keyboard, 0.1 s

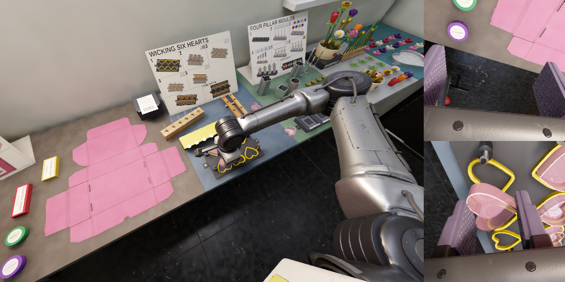R 52 541 260, 0 100 0, -44 0 90, 43. L -603 355 49, 0 100 0, 79 0 61, 94. Camera 1399, 0 85 53, 100 0 0

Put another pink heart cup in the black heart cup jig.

R> a1 f9 x6
